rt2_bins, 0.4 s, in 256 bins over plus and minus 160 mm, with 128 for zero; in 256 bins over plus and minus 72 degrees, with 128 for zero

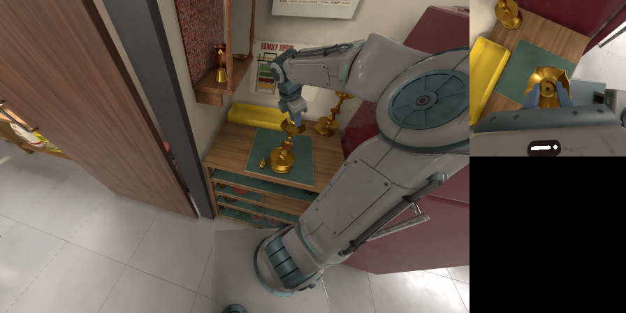R 497 -109 294, 9 -42 -91, -98 -21 0, 33. Base. Camera 1 147 671, 65 -2 -76, -4 -100 0

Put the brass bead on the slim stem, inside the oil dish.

0 128 127 118 128 128 128 255 128 128 128
